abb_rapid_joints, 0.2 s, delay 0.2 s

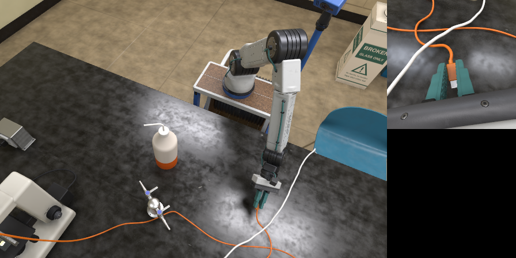R joints -35 36 118 47 -31 134, 830 278 841, 78 8 -62, 32 -90 29, 15. Camera 1267 132 1910, -51 -20 -83, -43 90 4
MoveAbsJ [-34.6,35.6,118.2,47.5,-30.9,134.1], vmax, fine, tool0;
g_MoveTo 15.0;

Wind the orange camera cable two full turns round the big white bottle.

MoveAbsJ [-25.9,29.5,118.1,6.4,-14.5,123.6], vmax, fine, tool0;
g_MoveTo 0.3;
